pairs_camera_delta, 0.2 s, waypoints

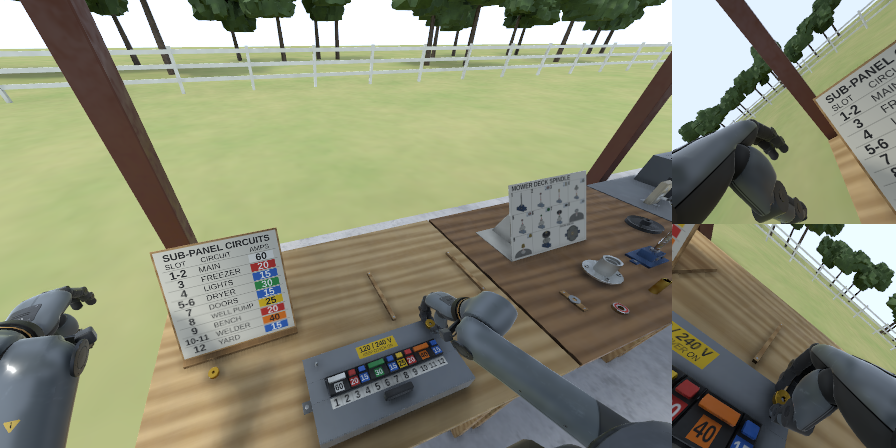R 262 275 676, 0 79 61, -29 -58 76, 17, tips 18 28 124, 25 61 125, 6 62 124, -14 42 56. L -486 189 467, -20 57 80, 50 76 -41, 69, tips 17 -4 124, 27 -89 125, 6 -89 124, -13 -40 67. Base. Camera 706, 0 -79 -61

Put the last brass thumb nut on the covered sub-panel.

R: position x=+0 y=+1 z=+1 rotation rx=+0.0 ry=+8.9 rz=+6.9 grip=-15 thumb thumb_x=+1 thumb_y=+20 thumb_z=-6 index index_x=-1 index_y=-11 index_z=-3 middle middle_x=+0 middle_y=-8 middle_z=-3 ring ring_x=+0 ring_y=-1 ring_z=+1 | L: position x=+0 y=+0 z=+0 grip=-1 thumb thumb_x=+0 thumb_y=+0 thumb_z=+0 index index_x=+0 index_y=+0 index_z=+0 middle middle_x=+0 middle_y=+0 middle_z=+0 ring ring_x=+0 ring_y=+0 ring_z=+0 | base forward=+0 left=+0 turn_left=+0.0
